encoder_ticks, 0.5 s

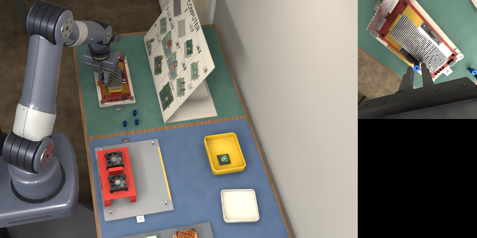R joints -57 39 92 0 50 -3, 303 369 878, 0 0 -100, 86 -51 0, 20. Torso joints 485. Base. Camera 236 -845 2269, 17 57 -80, 98 -21 6
1404,2489,3090,2048,2613,2013,20,485,0,0,2048

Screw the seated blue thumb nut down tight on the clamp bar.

1410,2493,3082,2047,2618,1286,20,484,0,0,2048
